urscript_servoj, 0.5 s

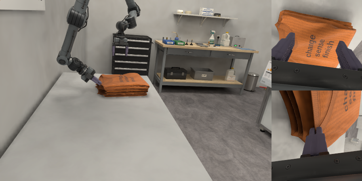R joints -17 11 -110 34 72 -7 150, 15 -106 880, 71 32 -63, 57 26 78, 2. L joints 22 41 -92 120 -63 -67 87, 100 138 1047, 0 0 -100, 91 41 0, 93. Torso joints 781. Base. Camera 405 -1418 1344, -9 93 -35, 99 13 8
servoj([-0.2898, 0.1864, -1.9230, 0.5883, 1.2509, -0.1285, 2.6168]) # right
rq_move(249) # right
servoj([0.3820, 0.7119, -1.6071, 2.0985, -1.0931, -1.1637, 1.5109]) # left
rq_move(3) # left
set_torso([0.781])
set_base([0.000, 0.000, 0.0000])

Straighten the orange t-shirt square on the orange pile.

servoj([-0.2862, 0.2077, -1.9272, 0.6326, 1.2424, -0.1463, 2.5979]) # right
rq_move(255) # right
set_base([0.000, 0.000, -0.0003])
